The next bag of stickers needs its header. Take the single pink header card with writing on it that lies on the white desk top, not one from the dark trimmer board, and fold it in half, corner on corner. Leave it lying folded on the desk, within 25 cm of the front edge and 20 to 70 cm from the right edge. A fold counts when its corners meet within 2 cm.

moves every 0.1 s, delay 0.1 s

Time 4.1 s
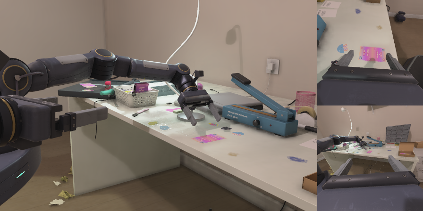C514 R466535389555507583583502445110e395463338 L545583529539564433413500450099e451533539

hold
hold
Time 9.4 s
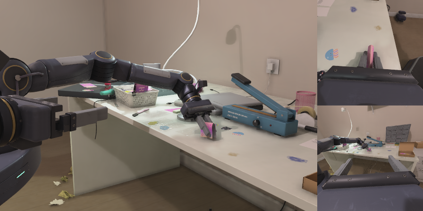C514 R466535389555507583583502445110e395463338 L547591519539563433413500450017e451535539

L499499499500500500492
L499499499500500500495
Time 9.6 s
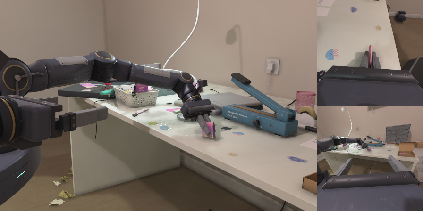C514 R466535389555507583583502445110e395463338 L547590519539563433413500450008e451535539

hold
hold
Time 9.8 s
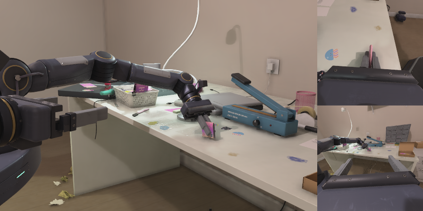C514 R466535389555507583583502445110e395463338 L547591519538563433413500450008e451535539

hold
L504495499502499493500
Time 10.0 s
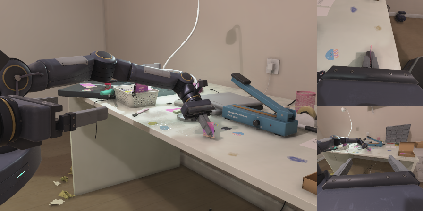C514 R466535389555507583583502445110e395463338 L547590519538563433413500450002e451535539

L509490499505498486500
L511488500506497483500
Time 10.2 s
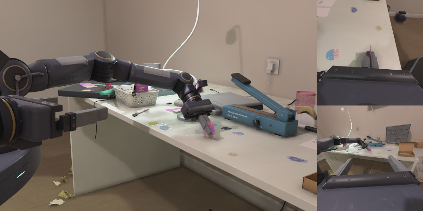C514 R466535389555507583583502445110e395463338 L548590519541563434413503450002e450535539

L511489500506497483500
L511492499506497483500
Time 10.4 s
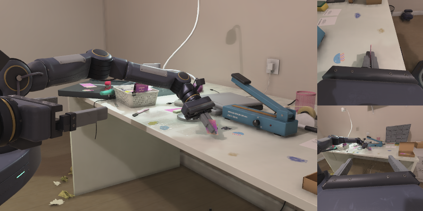C514 R466535389555507583583502445110e395463338 L551588519549560437416516449002e447533542

L510494499507500482500
L506496499517511477500
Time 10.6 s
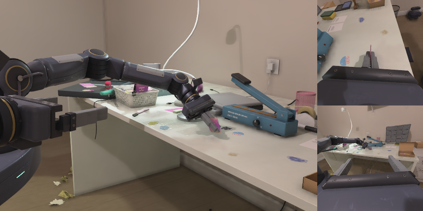C514 R466535389555507583583502445110e395463338 L553586519558556441419528448002e444533544

L502498500528522472500
L500498499534528469500
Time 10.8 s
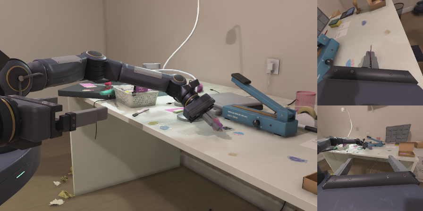C514 R466535389555507583583502445110e395463338 L555586519563553443422545456002e442536545

L499499500533528470540
L499499500521518481540
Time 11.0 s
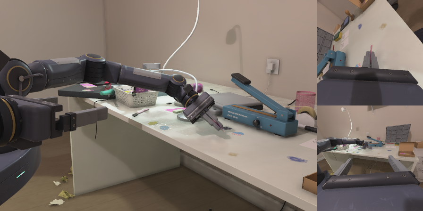C514 R466535389555507583583502445110e395463338 L555586519563553443429569485002e441538546

L499499500509507492540
L499499499502501499540
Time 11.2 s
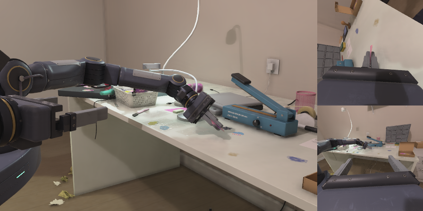C514 R466535389555507583583502445110e395463338 L555586519563553443441580508002e441540546

L499499499500500500540
L499498499500500500540
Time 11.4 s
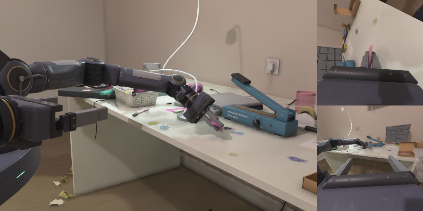C514 R466535389555507583583502445110e395463338 L555586519563553443442581510016e441540546

L499499499500500500532
hold
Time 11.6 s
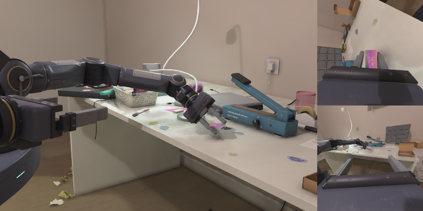C514 R466535389555507583583502445110e395463338 L555586519563553443442581510044e441540546

hold
hold
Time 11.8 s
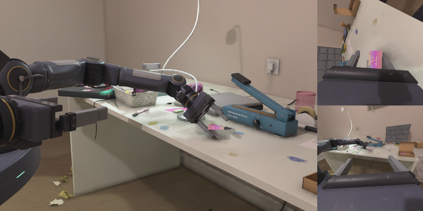C514 R466535389555507583583502445110e395463338 L555586519563553443442581510062e441540546

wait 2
L499498500488490510500
L499498500477481520500
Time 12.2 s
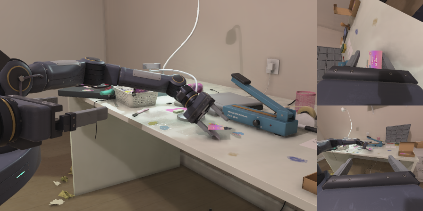C514 R466535389555507583583502445110e395463338 L555586519563553443442581510062e441540546

L499498499473478524500
L498497499477480521500e501487500
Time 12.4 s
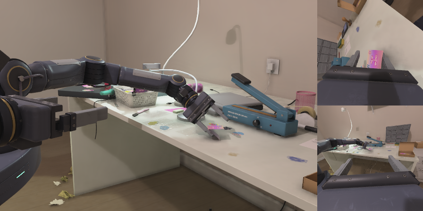C514 R466535389555507583583502445110e395463338 L555586519563553443431572489062e441539546

L494491500483481514500
L489484500489482507500
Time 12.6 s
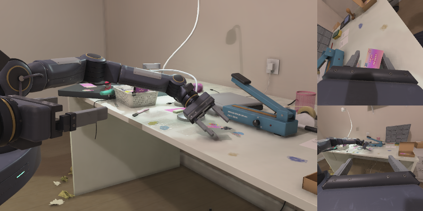C514 R466535389555507583583502445110e395463338 L555585519563553443424556468062e442536546

L484480500492482504500
L483479499493483504500
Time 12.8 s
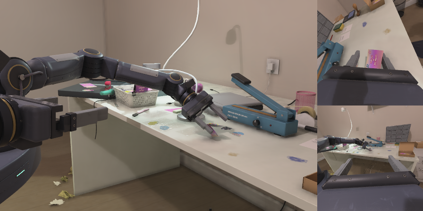C514 R466535389555507583583502445110e396463338 L553583519567552447426548453062e438532548

L483483500493483504500
L486487500493483504500
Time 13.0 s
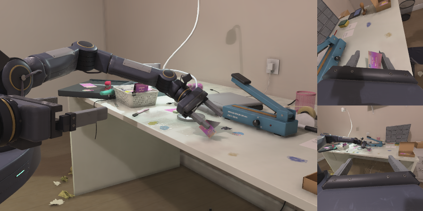C514 R466535389555507583583502445110e396463338 L550579519572552454431544442062e433525550

L490492501494483504500
L494494501493483504500
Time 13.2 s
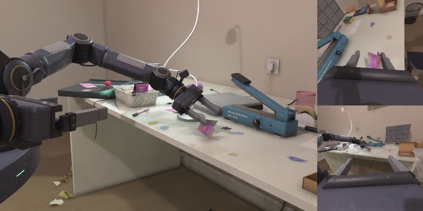C514 R466535389555507583583502445110e396463338 L547576519576552460438538432062e429518550

L495496500493482504500
L496497500493482504500
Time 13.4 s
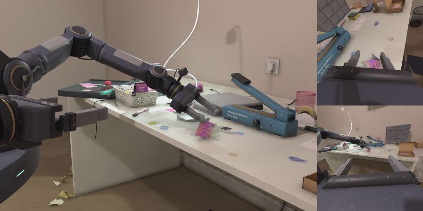C514 R466535389555507583583502445110e396463338 L546575519579552467446533423062e428512549

L496497498494483504500
L496498499494483504500
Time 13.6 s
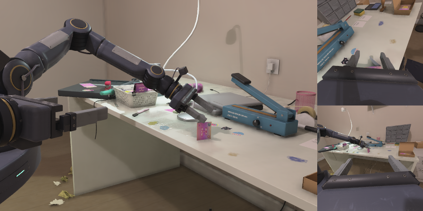C514 R466535389555507583583502445110e396463338 L545574519581553475456527414062e429506546

L497497498493483504500
L497497498493483504500
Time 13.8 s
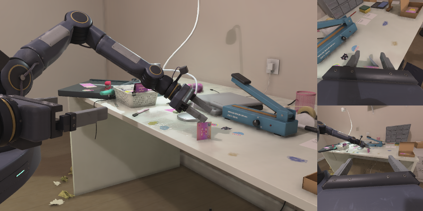C514 R466535389555507583583502445110e396463338 L544574519582554483466522409062e431500543

L497497497493483504500
L497497498494484504500e510482479
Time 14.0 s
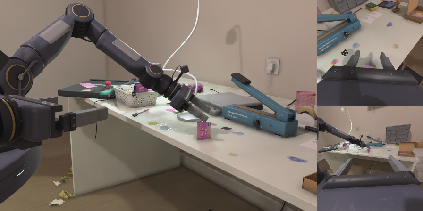C514 R466535389555507583583502445110e396463338 L544574519582556490477516404062e434494538

L497498498494484504500e507490486
L496500498494484504500e506494489
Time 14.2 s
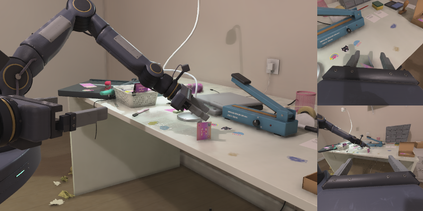C514 R466535389555507583583502445110e395463338 L544573518582558497488511401062e436490533

L497500498494483504500e507494490
L497500499493482505500
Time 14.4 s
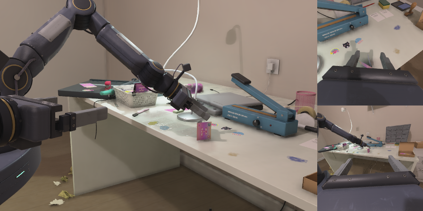C514 R466535389555507583583502445110e395463338 L543573518580560503499506400062e437489531

L497500499495487504500
hold
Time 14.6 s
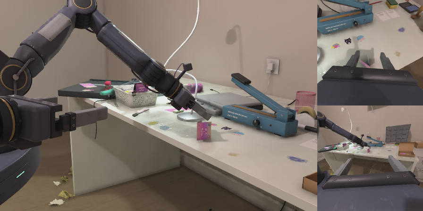C514 R466535389555507583583502445110e395463338 L543574518577563510512502401062e439488529

hold
hold
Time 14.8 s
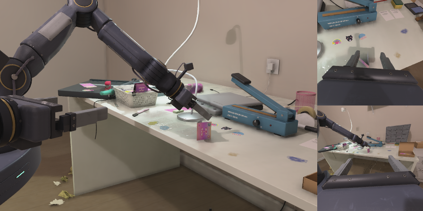C514 R466535389555507583583502445110e395463338 L542574518575564513517500401062e439487528

L494503501500497500500e497508510
L489508501500495499500e495515516
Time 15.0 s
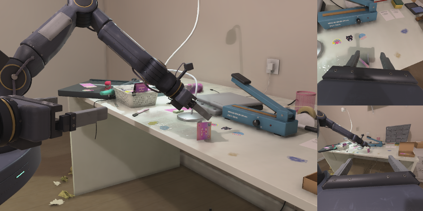C514 R466535389555507583583502445110e395463338 L542574518575564513517500401062e439487528

L488514501500493499500e497521519
L491515499500492499500e502524516
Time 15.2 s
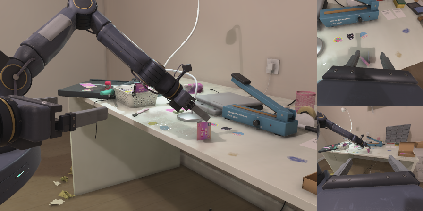C514 R466535389555507583583502445110e395463338 L540576518575564516521500402062e438490531

L495516498500493500500e505527515
L499515496500495500500e507527512
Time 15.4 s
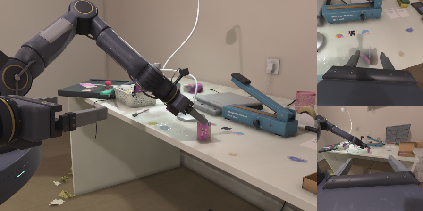C514 R466535389555507583583502445110e395463338 L538579518574564520526500403062e438495535

L502509494500497500500e506521508
L504502491e506514503
